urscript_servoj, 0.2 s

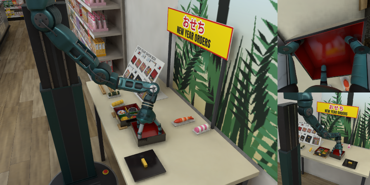R joints -67 33 45 -36 -97 -62, 306 375 30, 0 0 -100, -65 76 -1, 127, tips 0 -70 155, 63 36 154, -63 36 154. Torso joints 830. Base. Camera 1171 14 810, -81 31 -49, 36 93 -2
servoj([-1.1759, 0.5807, 0.7818, -0.6211, -1.6981, -1.0755])
rq_move(36)
set_thumb([0.000, -0.070, 0.155])
set_index([0.063, 0.036, 0.154])
set_middle([-0.063, 0.036, 0.154])
set_torso([0.830])
set_base([0.000, 0.000, 0.0000])

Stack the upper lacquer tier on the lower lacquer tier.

servoj([-1.1725, 0.5547, 0.9050, -0.6190, -1.7732, -1.1250])
rq_move(0)
set_thumb([0.000, -0.091, 0.147])
set_index([0.078, 0.045, 0.148])
set_middle([-0.078, 0.045, 0.148])
